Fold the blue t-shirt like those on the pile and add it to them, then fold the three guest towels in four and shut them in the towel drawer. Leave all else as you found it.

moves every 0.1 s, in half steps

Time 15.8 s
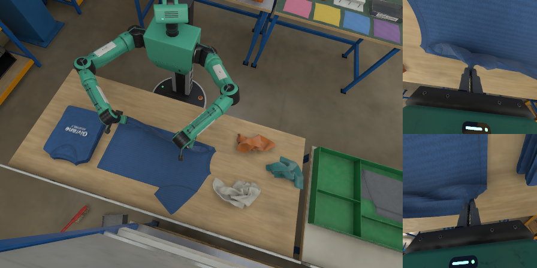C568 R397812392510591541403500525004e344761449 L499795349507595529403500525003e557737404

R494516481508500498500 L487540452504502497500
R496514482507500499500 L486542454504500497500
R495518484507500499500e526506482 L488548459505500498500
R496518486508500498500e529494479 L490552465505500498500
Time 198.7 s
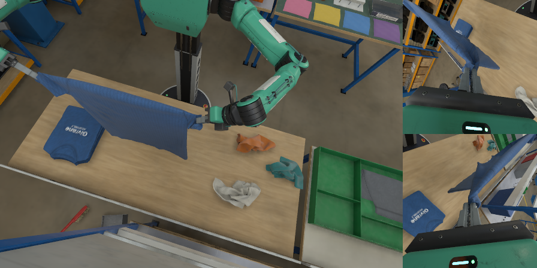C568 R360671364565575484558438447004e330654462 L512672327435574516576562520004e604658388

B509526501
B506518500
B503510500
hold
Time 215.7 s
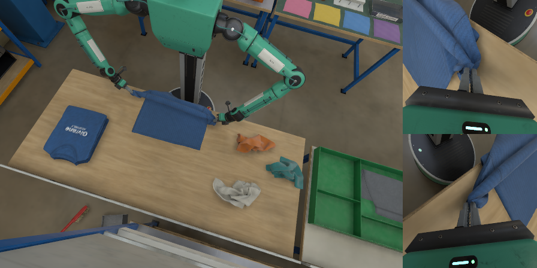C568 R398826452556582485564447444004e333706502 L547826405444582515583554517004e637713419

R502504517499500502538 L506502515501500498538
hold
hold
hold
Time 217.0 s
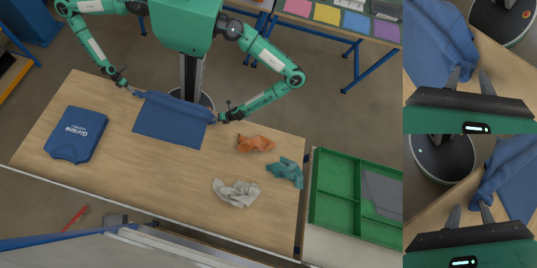C568 R398825454556582485564446445041e332705504 L548826407445582515583553517042e638712420

R465460510 L532456495
R460446510502500501500 L541446492
R467438510504504500500 L535440494501494498500
R479436505506512501500 L524440493505488496500
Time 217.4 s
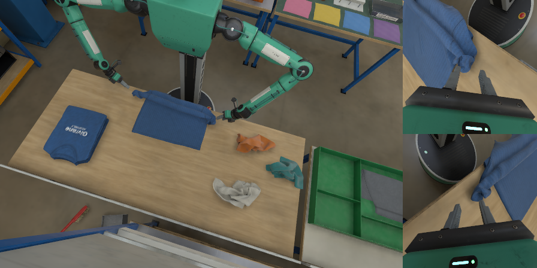C568 R390816456555582486564447444042e332696513 L555816405445582514583553518042e643702427

R492446498510520503500 L508446493508480493500
R500454491512526502500 L497454494509474491500
R504460484514528503500 L491458491510472490500
R507462479516528504500 L491462488511472488500
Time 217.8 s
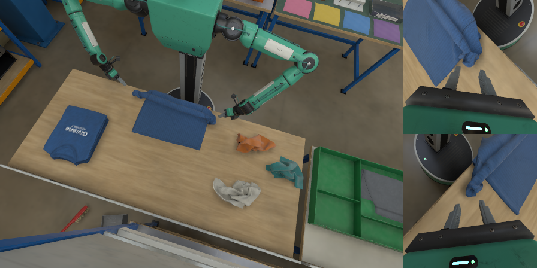C568 R389804455550585484553455428042e333689519 L556804403448585510581545537042e645695431

R508464473516530504500 L490464485511470488500
R509466471516530504500 L485464481510470490500
R511466467514530503500 L484468480510472490500
R513468464514528503500 L482468479510472490500
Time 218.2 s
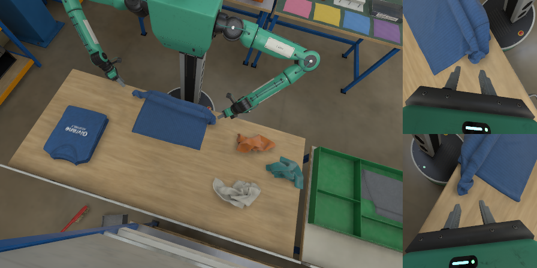C568 R391796448543589483537466413042e333689519 L553797399454589507574534557042e645694431

R512470461516528504500 L483470477510470490500
R513472459516530504500 L481472476513470489500
R514472457513530505500 L480472473513472489500
R514474457514528503500 L480474473510472490500
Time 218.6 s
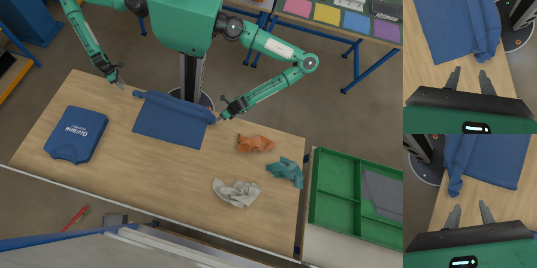C568 R393791440537592485520476405042e332691514 L550791394460592505564524573042e644696427

R514474457516528504500 L480474473510472490500e485510469
R513476459516530504500 L479476475510472490497e482510465
R513476459516530504500 L479476475511470488497
R512478461515528506500e496516448 L480478478511470488500
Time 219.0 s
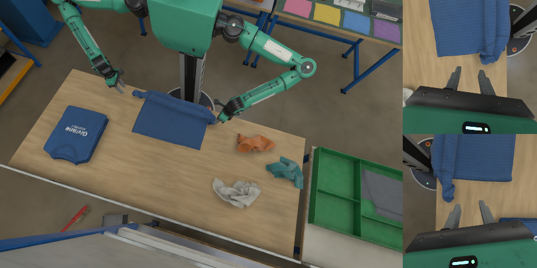C568 R396785429530595489496490401042e331696505 L545785387468595505545511589039e641698421

R514478462513528505500e497510446 L480478478510472490500
R513478464514528503500 L482478479510472490500
R513478468514530503500 L484478480509470491500
R511478472510530503497 L484478482507468492500
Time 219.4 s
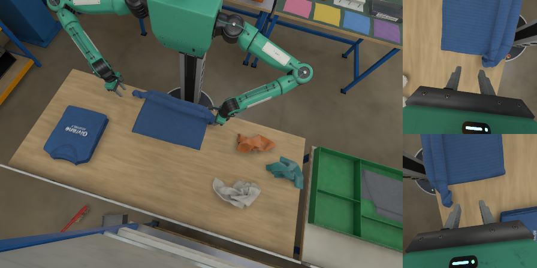C568 R398781421525597493474500403042e331698494 L541781381474596506525501597039e637701414

R511478472507530504500 L485480485504470493500
R513480473505532503500 L484480484503470495500
R513480473504532505500 L484480482503468495500
R511480472504532505500 L486480483503468495500
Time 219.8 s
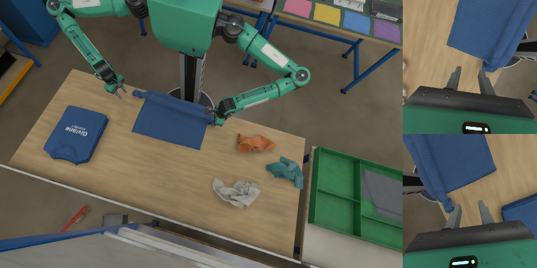C568 R401777415521598492452503412039e332699487 L537777377478598503501497600039e634702409

R511480472505532503500 L484480484503468495500
R511480472505532503500 L484480484503468495500
R513480473505532503500 L484482484503468495500
R513480473505532503500 L485482485503468495500
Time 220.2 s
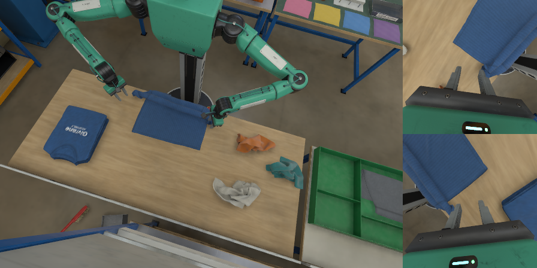C568 R403772408516598491432505427039e333701479 L534773373482598501476495597039e630703405

R513480473505532503500 L484482484503468495500e479500472
R513482473504532505500 L484482484501468494500
R512484474504532505500 L484482484503468495500
R512484474505532503500e509496457 L485484485503468495500
